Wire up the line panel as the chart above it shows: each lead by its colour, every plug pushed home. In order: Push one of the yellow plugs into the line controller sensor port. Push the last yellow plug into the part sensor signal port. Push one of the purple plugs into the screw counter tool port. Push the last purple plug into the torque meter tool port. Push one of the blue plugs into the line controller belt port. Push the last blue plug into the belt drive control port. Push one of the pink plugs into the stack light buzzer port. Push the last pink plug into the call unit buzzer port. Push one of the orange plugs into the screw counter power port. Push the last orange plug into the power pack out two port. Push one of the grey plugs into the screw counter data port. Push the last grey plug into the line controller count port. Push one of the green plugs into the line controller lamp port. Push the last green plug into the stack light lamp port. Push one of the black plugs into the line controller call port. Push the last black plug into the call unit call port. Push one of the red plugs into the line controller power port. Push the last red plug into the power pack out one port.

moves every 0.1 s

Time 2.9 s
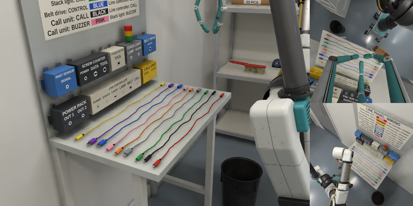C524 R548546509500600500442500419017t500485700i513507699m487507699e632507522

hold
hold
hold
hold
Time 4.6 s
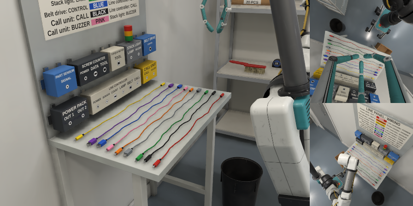C524 R554548521492600500437495422017t500485700i513507699m487507699e641510523

R524511533501505507500e535524506
R525514536500505508500e537528507
R527518537500504508500e538533508
R527523538499503509500e538537509
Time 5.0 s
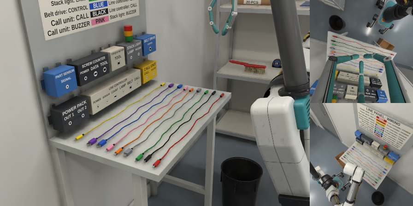C524 R561552532484599500434489426017t500485700i513507699m487507699e653519525

R526528537499502509500e537542510
R523534536499501509500e535546512
R519539534499499509500e531551514
R513544531499498509500e527555516
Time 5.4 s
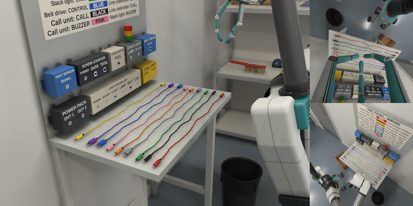C524 R568565547472596498435479427017t500485700i513507699m487507699e665533529

R507549527498496509500e522558518
R499552523499493509500e515559521
R491554517499491508500e508560523
R483554511501489507500e501560525
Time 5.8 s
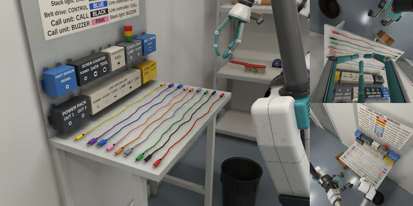C524 R567583554462592493444471423017t500485700i513507699m487507699e671553535

R476552505502487506500e493556526
R471549499504485505500e487552526
R467544494506484504500e481547526
R464540491508482502500e475541527
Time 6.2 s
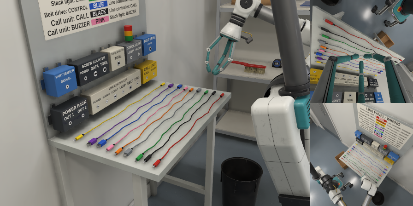C524 R557599554458590489460471413017t500485700i513507699m487507700e667571544

R462535488510481501500
R460530486512481500500e467527526
R459525484514481500500e465520524
R458520483516480499500e462512523
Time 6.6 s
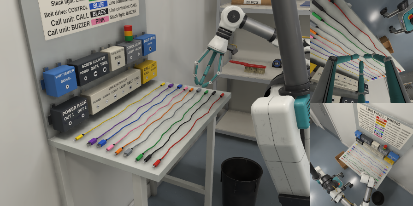C524 R544610550460591492481484403017t500485700i513507699m487507699e655582553

R458515481518480499500e460505521
R458511481519480498500e459499520
R460507481520480498500e460492517
R463504482521481498500e460487514
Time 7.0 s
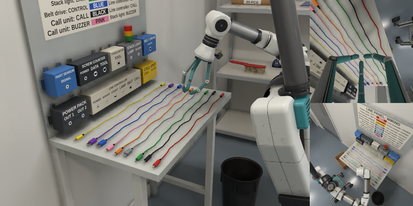C524 R531614544462592503504505400017t500485700i513507700m487507700e640582560

R465501483521481498500e463484512
R468499484522482498500e465483510
R470497486522483498500e465479507
R473494488522485498500e470476505
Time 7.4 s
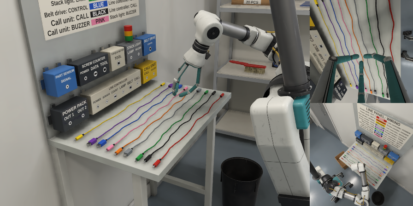C524 R520615540461590518525530408017t500485700i513507699m487507700e626576563

R476492490521486498500e472474502
R479491492521487498500e475474500
R482491493520488497500e478473499
R484490494519489497500e481474498
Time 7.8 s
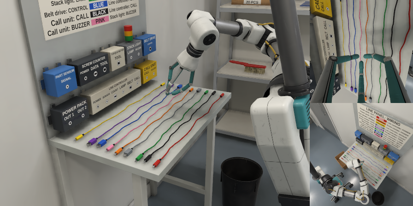C524 R513612539459585533539549422017t500485700i513507700m487507700e616566563

R486490496517490498500e485476496
R488490497516492498500e488478497
R491491498514493498500e490480496
R492491498512494498500e491484496
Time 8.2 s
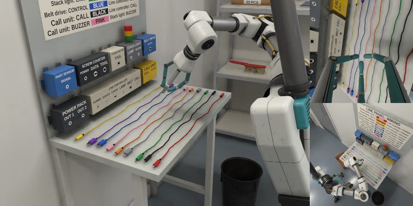C524 R508609539457579544547561436017t500485700i513507700m487507700e610558561

R494492499510495499500e495487496
R496493499508497499500e496490497
R498495499506498499500e498493498
hold
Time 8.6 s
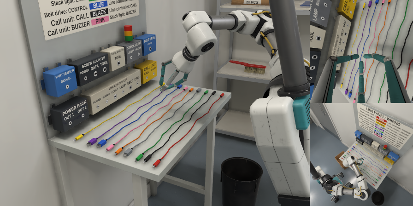C524 R507607539456575549549566443017t500485700i513507700m487507700e607553560

R499498499502499500500
hold
hold
hold
hold
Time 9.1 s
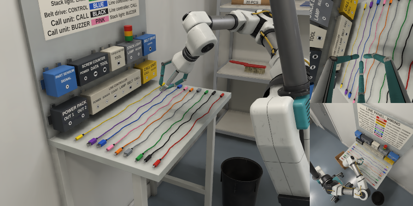C524 R507606539455574550550567445017t500485700i513507700m487507700e607553560

R501494498e502508503
R501486497e501512504
R502477497501500501500e500512503
R502468497e500508501
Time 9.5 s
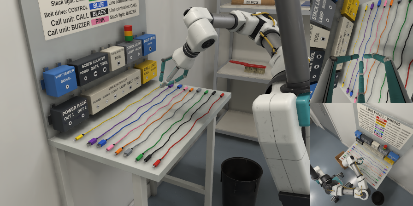C524 R507601539454574550550567445017t500485700i513507699m487507700e606555560

R502463497e499504499
R500466498e500499498
R500473499e501497497
R499478499e502496497
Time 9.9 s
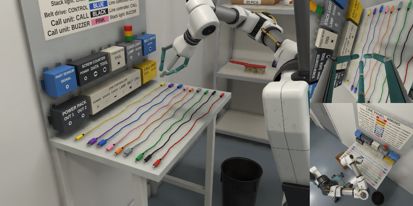C524 R507591539454574550549568445017t500485700i513507700m487507700e605554560

R500479499e502496496
R500478499e503495496
R500477499500500500500e502496496
R499480499e500500496
